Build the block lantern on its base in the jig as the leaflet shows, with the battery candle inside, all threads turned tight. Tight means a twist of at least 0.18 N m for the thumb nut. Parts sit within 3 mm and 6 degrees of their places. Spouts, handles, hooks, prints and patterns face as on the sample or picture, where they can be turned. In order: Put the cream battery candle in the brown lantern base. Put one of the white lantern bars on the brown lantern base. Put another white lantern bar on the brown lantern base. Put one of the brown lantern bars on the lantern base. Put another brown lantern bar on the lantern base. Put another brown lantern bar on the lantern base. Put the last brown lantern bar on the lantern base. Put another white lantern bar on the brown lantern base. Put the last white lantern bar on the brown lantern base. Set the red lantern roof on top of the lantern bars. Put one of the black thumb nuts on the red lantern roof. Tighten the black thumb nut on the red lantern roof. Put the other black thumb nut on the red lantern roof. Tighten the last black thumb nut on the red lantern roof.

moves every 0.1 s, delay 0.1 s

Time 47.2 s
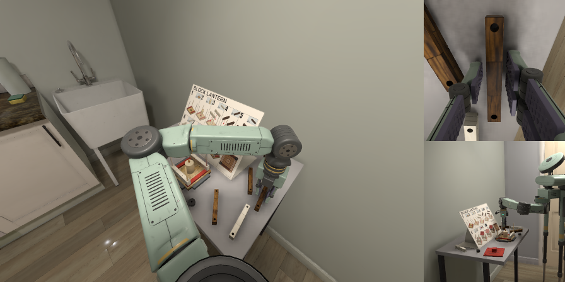C540 R548625324500600500584499445025e458568322 E509539

R500500500500500500485
hold
hold
hold
hold
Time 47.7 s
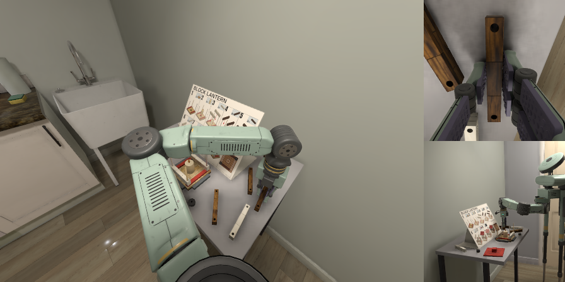C540 R548625324500600500584499445016e458569322 E509539

hold
R500500500500500500494
hold
R500499500
R500494500
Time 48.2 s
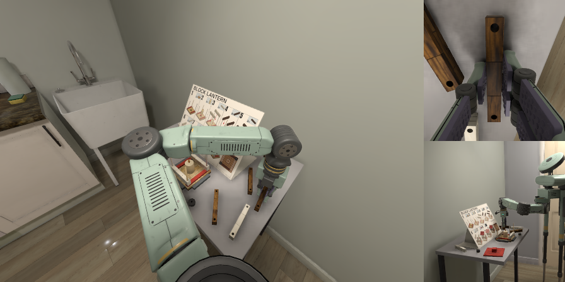C540 R548625324500600500584499445015e458569322 E509539

R498486500
R492475503500501500500
R483465506
R469461511500503500500
R457463515500505500500e466480468
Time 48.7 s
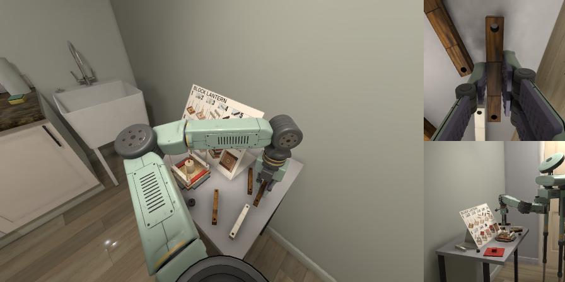C540 R544613325501600500583499444015e452563317 E509539

R449467517500506500500e463483463
R446470518500506501500e465481460
R447474518500506501500e470484461
R446476519500506501500e474489463
R444477519500506501500e477488462
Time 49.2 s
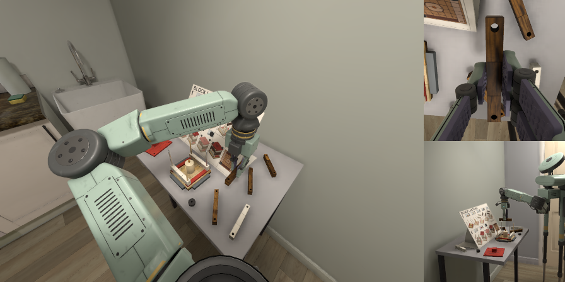C540 R520598333501600500577499437015e437556301 E509539

R445479518500506501500e482491467
R448481518500505501500e485495473
R455486516500504500500e490490475
R467493512e494490481
R480498507e497495489
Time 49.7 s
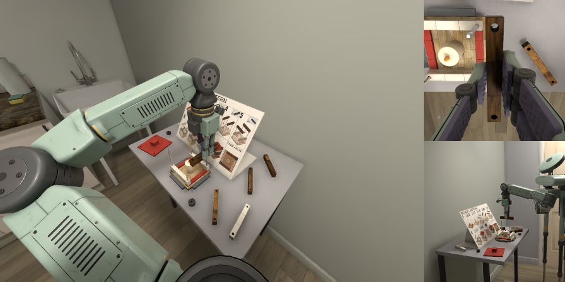C540 R493588342501600499571499430015e428552284 E509539

R491501504
hold
hold
hold
hold
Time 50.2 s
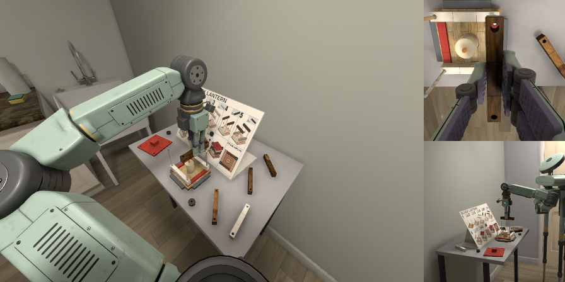C540 R487587344500600500571500429015e427551281 E509539

R501504500500500501500
R501509500499500501500
R501514500
R500516500
R500512499
R500507499
